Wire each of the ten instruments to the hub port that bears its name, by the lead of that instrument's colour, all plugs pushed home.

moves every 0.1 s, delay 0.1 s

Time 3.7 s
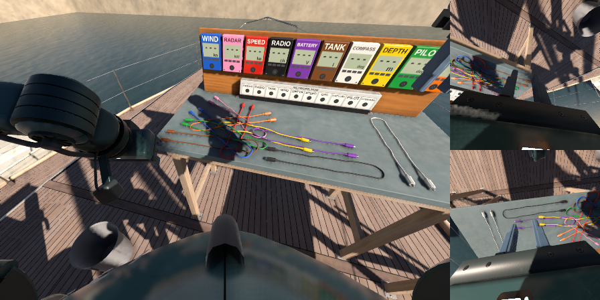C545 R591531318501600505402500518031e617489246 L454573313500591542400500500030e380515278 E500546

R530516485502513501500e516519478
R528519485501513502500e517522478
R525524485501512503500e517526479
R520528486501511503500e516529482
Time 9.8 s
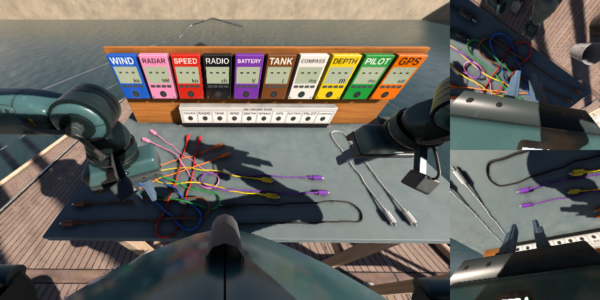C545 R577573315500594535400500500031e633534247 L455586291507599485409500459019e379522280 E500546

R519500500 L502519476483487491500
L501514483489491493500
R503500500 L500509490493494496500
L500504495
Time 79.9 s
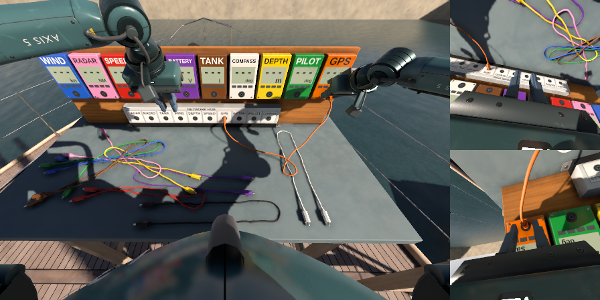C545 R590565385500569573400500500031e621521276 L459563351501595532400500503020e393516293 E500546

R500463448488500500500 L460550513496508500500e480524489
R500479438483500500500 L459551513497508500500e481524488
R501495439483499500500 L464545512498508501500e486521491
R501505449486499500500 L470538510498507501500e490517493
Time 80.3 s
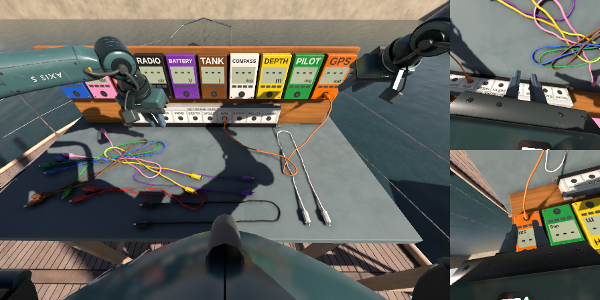C545 R590552363500580559400500500031e626519264 L443583356504596527401500515020e386526289 E500546

R501512466491500500500 L479526507499505500500
R501513481495500500500 L487516504
R500508492 L494507502500501500500
hold
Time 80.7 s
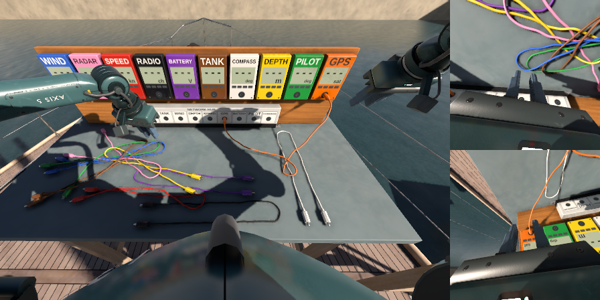C545 R591557351499586551400500499031e629521259 L435593358506597525402500521020e384530287 E500546

R500501500
hold
hold
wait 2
L500510501500503500500
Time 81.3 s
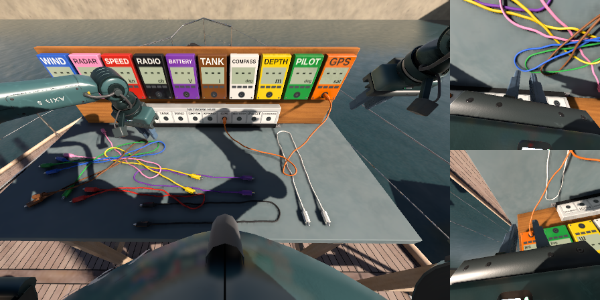C545 R591557351499586550400500499031e628521260 L435593359506597525402500521020e384530287 E500546

L499520501500506500500
L499527501500507500500
L499526501500506500500
L499523500500504500500
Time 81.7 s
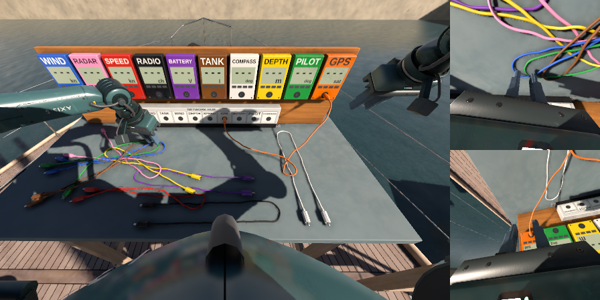C545 R591557351499586550400500499031e629521260 L435603359508597525404500529020e384534288 E500546

L499519500
L500513500
L500508500
hold
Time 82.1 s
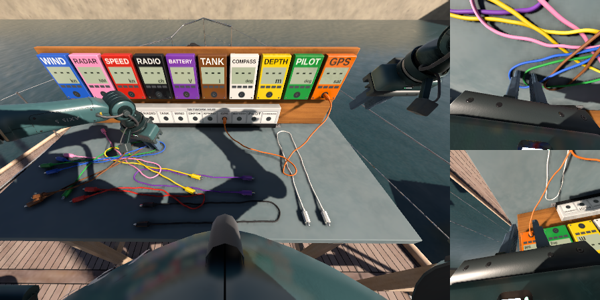C545 R591557351499586550400500499031e628521260 L435608359508597525405500531020e384536288 E500546

L500504500
hold
hold
L500504500500500501480
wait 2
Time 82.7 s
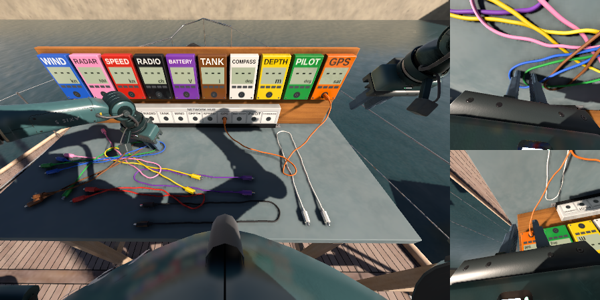C545 R590557351499586550400500499031e628521260 L435608359508597525405500531012e384536289 E500546

hold
hold
hold
hold
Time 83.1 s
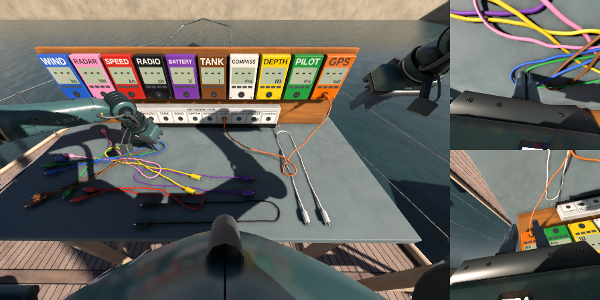C545 R590557351499586550400499499031e628521260 L435608359508597525405500531003e384536289 E500546

hold
L496494501
L496482501
L499460500501499500500
L500444497501499499500e494477491
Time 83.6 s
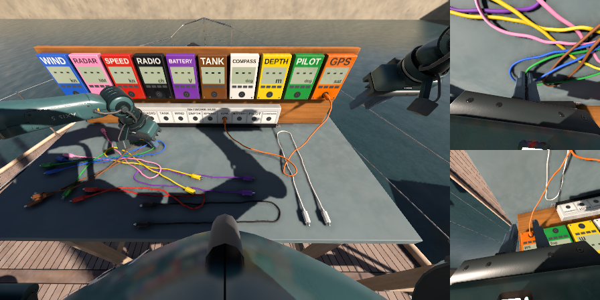C545 R591557351499586550400500499031e629521259 L434600359508596525405500530003e383533287 E500546

L500434497502498499500e495474491
L501432496503497499500e496475491
L501430496504496499500e497476491
L501431495505496498500e498477491
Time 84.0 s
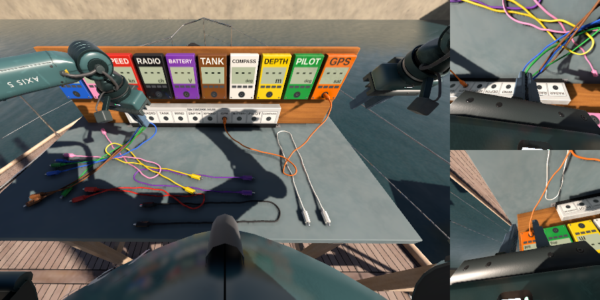C545 R591557351499586550400500499031e628521260 L434572357508595530404500526003e381523283 E500546

L502431495505496498500
L502431495506496498500
L503431495508496498500
L503431494509495498500
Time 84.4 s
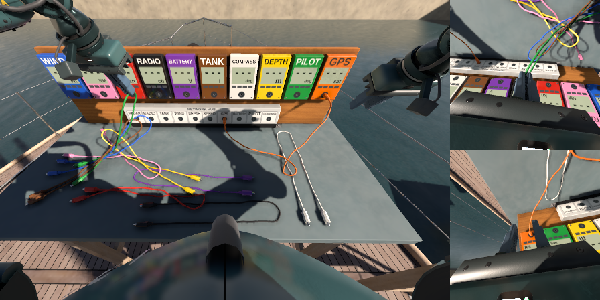C545 R591557351499586550400500499031e628521260 L435544355509592539402500521003e382514280 E500546

L504431494510495498500e506475493
L505431494511495498500e508473493
L506431494513495499500e508475493
L507432493514495498500e509476494
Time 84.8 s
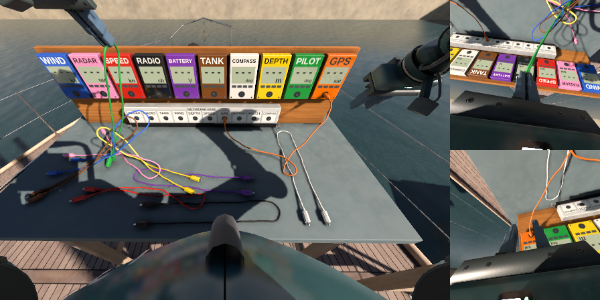C545 R591557351499586550400500499031e628521260 L437515353507584553401500514003e385504277 E500546

L509433493516495498500e510476493
L510434493517494498500
L511442494515493499500
L511453495512493500500
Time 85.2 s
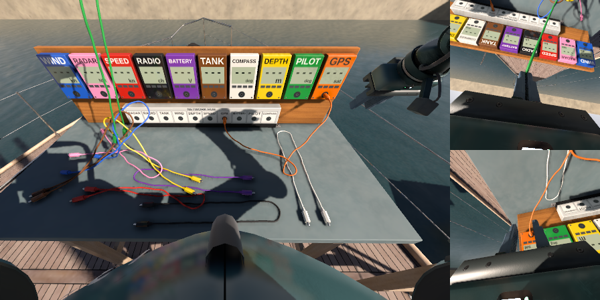C545 R591557351499586550400500499031e628521260 L441488350504570571400500505003e389494275 E500546

L509468497508494500500
L505480498504496500500
L502491499
L501497500501500500500
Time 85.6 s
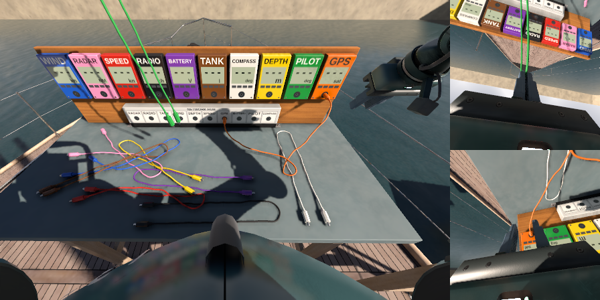C545 R590557351499586550400500499031e628521260 L444478349499565576400500499003e394489275 E500546

hold
hold
hold
hold
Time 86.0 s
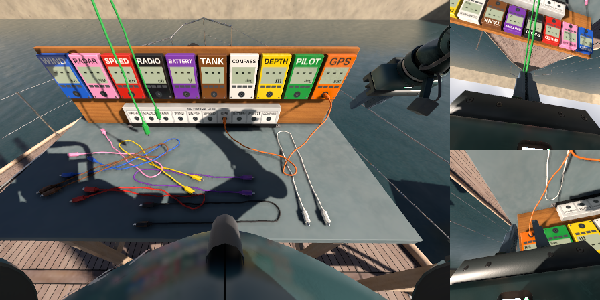C545 R591557351499586550400500499031e628521260 L444478349500564577400500499003e394489275 E500546

hold
hold
hold
hold
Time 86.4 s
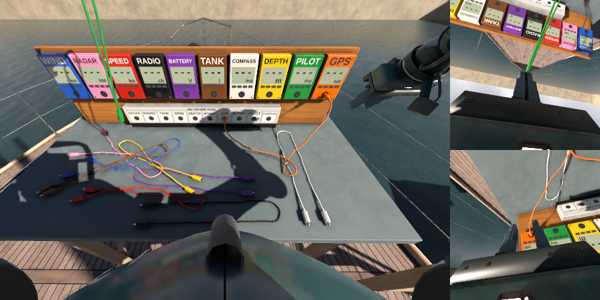C545 R591557351499586550400500499031e628521260 L444478349500564577400500500003e394489275 E500546

hold
hold
hold
hold
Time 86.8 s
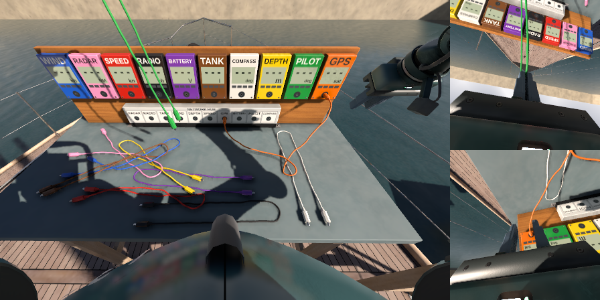C545 R591557351499586550400500499031e628521260 L444478349500564577400500500003e394489275 E500546

hold
hold
hold
hold
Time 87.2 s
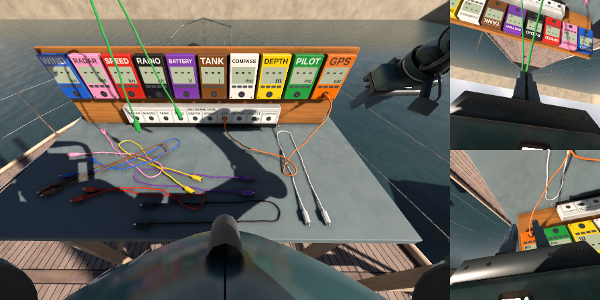C545 R591557351499586550400500499031e628521260 L444478349500564577400500500003e394489275 E500546

hold
hold
hold
hold
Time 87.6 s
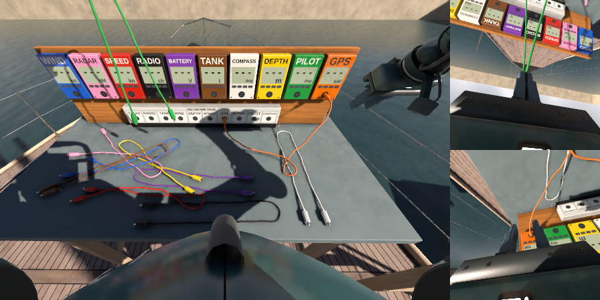C545 R591557351499586550400500499031e628521260 L444478349500564577400500500003e394489275 E500546

hold
hold
hold
hold
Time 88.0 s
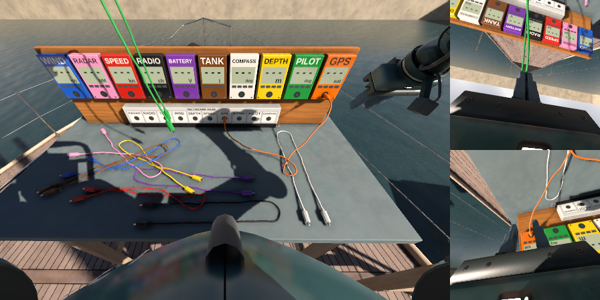C545 R591557351499586550400500499031e628521260 L444478349500564577400500500003e394489275 E500546

hold
hold
hold
hold
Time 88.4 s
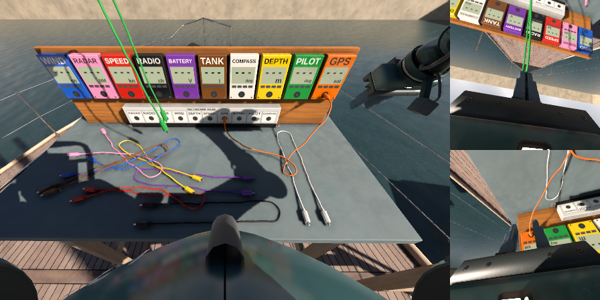C545 R591557351499586550400500499031e628521260 L444478349500564577400500500003e394489275 E500546

hold
hold
hold
hold
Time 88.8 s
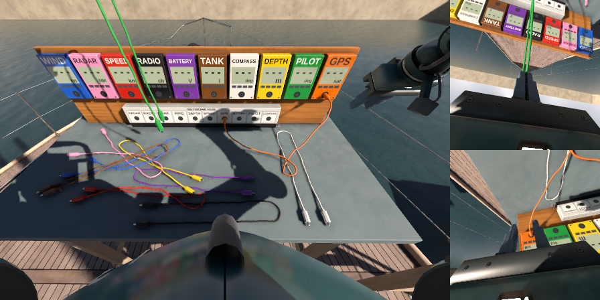C545 R591557351499586550400500499031e628521260 L444478349500564577400500500003e394489275 E500546

hold
hold
hold
hold
